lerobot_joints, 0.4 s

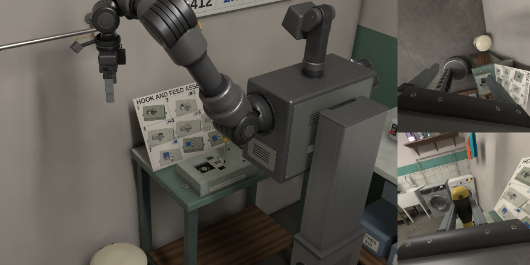R joints 46 42 -83 114 -3 12 50, 423 -1 211, 11 99 -5, 99 -11 0, 33. L joints 3 147 2 107 -73 56 -5, 343 495 548, 0 0 -100, 86 -51 0, 110. Torso joints 818. Base. Camera -824 1043 1169, 69 -51 -52, -58 -81 2
{"right_j1.pos": 45.9, "right_j2.pos": 42.0, "right_j3.pos": -83.1, "right_j4.pos": 113.7, "right_j5.pos": -3.5, "right_j6.pos": 11.7, "right_j7.pos": 49.5, "right_grip.pos": 30, "left_j1.pos": 2.7, "left_j2.pos": 147.0, "left_j3.pos": 2.4, "left_j4.pos": 106.6, "left_j5.pos": -72.8, "left_j6.pos": 55.5, "left_j7.pos": -5.0, "left_grip.pos": 100, "t1.pos": 817.6, "forward.pos": 0.0, "left.pos": 0.0, "turn_left.pos": 0.0}

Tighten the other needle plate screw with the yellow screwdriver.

{"right_j1.pos": 36.7, "right_j2.pos": 41.7, "right_j3.pos": -81.7, "right_j4.pos": 121.9, "right_j5.pos": 8.7, "right_j6.pos": -7.8, "right_j7.pos": 42.5, "right_grip.pos": 0, "left_j1.pos": 2.6, "left_j2.pos": 147.0, "left_j3.pos": 2.5, "left_j4.pos": 106.5, "left_j5.pos": -72.8, "left_j6.pos": 55.5, "left_j7.pos": -5.0, "left_grip.pos": 100, "t1.pos": 817.8, "forward.pos": 0.0, "left.pos": 0.0, "turn_left.pos": 0.0}
